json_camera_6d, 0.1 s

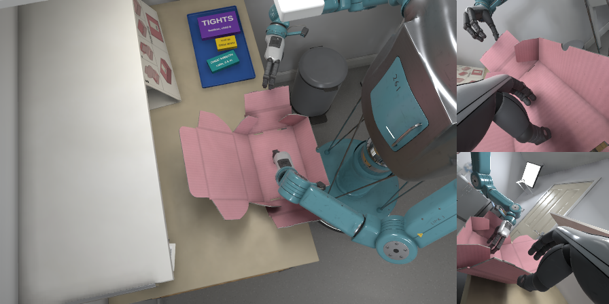R 133 -224 1137, -13 83 54, -24 50 -83, 44, tips 15 17 125, 21 76 126, 4 76 125. L 174 63 1167, 3 35 94, 19 92 -35, 59, tips 15 -10 124, 21 -84 125, 4 -83 125. Base. Camera 1135, -2 -35 -94
{"right": {"position": [0.133, -0.224, 1.137], "rotation": [0.963, 0.234, -0.133, -0.237, 0.504, -0.831], "gripper": 0.044, "thumb": [0.015, 0.017, 0.125], "index": [0.021, 0.076, 0.126], "middle": [0.004, 0.076, 0.125]}, "left": {"position": [0.174, 0.063, 1.167], "rotation": [0.981, -0.187, 0.044, 0.191, 0.917, -0.349], "gripper": 0.059, "thumb": [0.015, -0.010, 0.124], "index": [0.021, -0.084, 0.125], "middle": [0.004, -0.083, 0.125]}, "base": [0.000, 0.000, 0.000]}

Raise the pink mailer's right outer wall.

{"right": {"position": [0.142, -0.247, 1.170], "rotation": [0.884, 0.386, -0.263, -0.437, 0.484, -0.758], "gripper": 0.069, "thumb": [0.015, 0.002, 0.125], "index": [0.021, 0.091, 0.126], "middle": [0.004, 0.091, 0.125]}, "left": {"position": [0.172, 0.047, 1.135], "rotation": [0.981, -0.187, 0.045, 0.191, 0.923, -0.334], "gripper": 0.047, "thumb": [0.015, -0.019, 0.124], "index": [0.021, -0.074, 0.125], "middle": [0.004, -0.075, 0.125]}, "base": [0.000, 0.000, 0.000]}
